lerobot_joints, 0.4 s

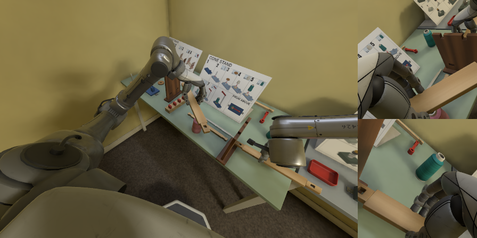R joints 93 57 -109 128 -133 78 -56, 495 -221 82, -2 -5 -100, 92 -39 0, 30, tips 15 28 134, 25 75 135, 7 75 134, -11 75 131. L joints 42 41 -16 131 74 -97 20, 538 138 251, -10 -7 -99, -60 80 0, 30, tips 15 -28 134, 25 -75 135, 6 -75 135, -11 -75 131. Torso joints 677. Base. Head 23 49. Camera 128 31 613, 61 26 -75, 39 -92 0
{"right_j1.pos": 92.9, "right_j2.pos": 57.1, "right_j3.pos": -108.9, "right_j4.pos": 127.9, "right_j5.pos": -132.6, "right_j6.pos": 78.3, "right_j7.pos": -56.3, "right_grip.pos": 29, "right_thumb_x.pos": 14.9, "right_thumb_y.pos": 28.2, "right_thumb_z.pos": 133.6, "right_index_x.pos": 25.3, "right_index_y.pos": 74.5, "right_index_z.pos": 134.6, "right_middle_x.pos": 6.8, "right_middle_y.pos": 74.8, "right_middle_z.pos": 134.0, "right_ring_x.pos": -10.6, "right_ring_y.pos": 74.6, "right_ring_z.pos": 131.4, "left_j1.pos": 42.1, "left_j2.pos": 40.6, "left_j3.pos": -16.1, "left_j4.pos": 130.6, "left_j5.pos": 74.4, "left_j6.pos": -97.2, "left_j7.pos": 19.6, "left_grip.pos": 29, "left_thumb_x.pos": 14.9, "left_thumb_y.pos": -28.4, "left_thumb_z.pos": 133.8, "left_index_x.pos": 24.8, "left_index_y.pos": -74.7, "left_index_z.pos": 135.2, "left_middle_x.pos": 6.0, "left_middle_y.pos": -75.1, "left_middle_z.pos": 134.7, "left_ring_x.pos": -10.7, "left_ring_y.pos": -74.8, "left_ring_z.pos": 130.7, "t1.pos": 677.0, "forward.pos": 0.0, "left.pos": 0.0, "turn_left.pos": 0.0, "pan.pos": 23.2, "tilt.pos": 48.6}

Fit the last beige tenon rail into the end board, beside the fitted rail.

{"right_j1.pos": 90.1, "right_j2.pos": 60.1, "right_j3.pos": -108.8, "right_j4.pos": 128.5, "right_j5.pos": -139.1, "right_j6.pos": 72.2, "right_j7.pos": -55.6, "right_grip.pos": 15, "right_thumb_x.pos": 17.1, "right_thumb_y.pos": 56.6, "right_thumb_z.pos": 124.1, "right_index_x.pos": 23.3, "right_index_y.pos": 57.5, "right_index_z.pos": 130.6, "right_middle_x.pos": 6.4, "right_middle_y.pos": 66.6, "right_middle_z.pos": 131.5, "right_ring_x.pos": -10.4, "right_ring_y.pos": 69.3, "right_ring_z.pos": 130.1, "left_j1.pos": 42.1, "left_j2.pos": 40.6, "left_j3.pos": -16.0, "left_j4.pos": 130.6, "left_j5.pos": 74.4, "left_j6.pos": -97.2, "left_j7.pos": 19.6, "left_grip.pos": 15, "left_thumb_x.pos": 15.0, "left_thumb_y.pos": -58.4, "left_thumb_z.pos": 123.8, "left_index_x.pos": 23.0, "left_index_y.pos": -57.9, "left_index_z.pos": 130.7, "left_middle_x.pos": 6.6, "left_middle_y.pos": -67.1, "left_middle_z.pos": 132.0, "left_ring_x.pos": -10.7, "left_ring_y.pos": -70.8, "left_ring_z.pos": 129.8, "t1.pos": 677.1, "forward.pos": 0.0, "left.pos": 0.0, "turn_left.pos": 0.0, "pan.pos": 23.2, "tilt.pos": 48.6}
